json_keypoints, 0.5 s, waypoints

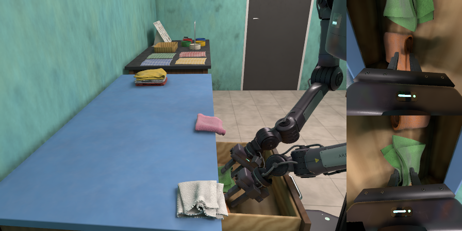R 442 -4 653, 65 -1 -76, 76 0 65, 30. L 445 147 652, 69 -1 -73, -73 1 -69, 30. Base. Camera 534 850 1285, 12 -91 -41, -99 -11 -4
{"right": {"points": [364.6, -2.9, 744.2, 423.4, -3.6, 636.7, 461.3, -3.7, 669.0]}, "left": {"points": [362.3, 147.9, 739.0, 426.7, 147.1, 634.7, 462.8, 146.8, 668.9]}, "base": [0.0, 0.0, 0.000]}

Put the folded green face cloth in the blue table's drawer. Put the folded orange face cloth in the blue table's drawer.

{"right": {"points": [335.2, -2.5, 779.5, 389.8, -2.7, 669.8, 428.9, -2.9, 700.6]}, "left": {"points": [332.5, 147.9, 773.6, 393.0, 147.3, 667.1, 430.4, 146.9, 699.9]}, "base": [0.2, -0.1, 0.000]}
